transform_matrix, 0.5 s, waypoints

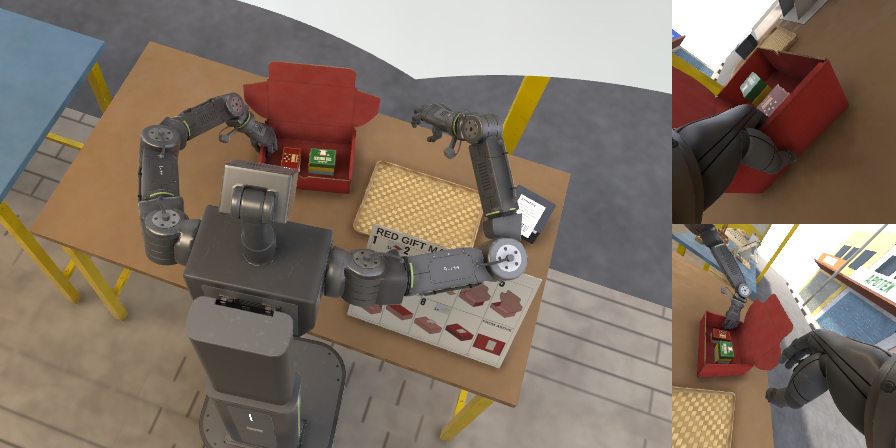R 522 -283 1152, 14 21 -97, 55 79 25, 37, tips 12 14 104, 18 64 106, 3 64 105, -11 63 102, -23 66 92. L 571 151 826, 0 0 -100, 2 100 0, 3, tips 13 -32 104, 17 -48 105, 4 -47 105, -11 -45 103, -23 -45 92. Base. Camera -478 -213 2533, 45 6 -89, 20 -98 4
right matrix: -0.821 0.552 0.145 0.522 0.571 0.794 0.207 -0.283 -0.001 0.252 -0.968 1.152; gripper: 0.037; thumb: 0.012 0.014 0.104; index: 0.018 0.064 0.106; middle: 0.003 0.064 0.105; ring: -0.011 0.063 0.102; little: -0.023 0.066 0.092
left matrix: -1.000 0.020 -0.002 0.571 0.020 1.000 -0.002 0.151 0.002 -0.002 -1.000 0.826; gripper: 0.003; thumb: 0.013 -0.032 0.104; index: 0.017 -0.048 0.105; middle: 0.004 -0.047 0.105; ring: -0.011 -0.045 0.103; little: -0.023 -0.045 0.092
base: 0.000 0.000 0.000

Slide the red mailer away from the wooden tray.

right matrix: -0.821 0.553 0.144 0.522 0.571 0.794 0.207 -0.283 0.000 0.252 -0.968 1.152; thumb: 0.013 0.015 0.104; middle: 0.003 0.065 0.105
left matrix: -1.000 0.018 -0.002 0.571 0.018 1.000 -0.001 0.151 0.002 -0.001 -1.000 0.831; gripper: 0.000; thumb: 0.018 -0.066 0.081; index: 0.016 -0.026 0.095; middle: 0.004 -0.037 0.099; ring: -0.010 -0.039 0.100; little: -0.022 -0.042 0.091
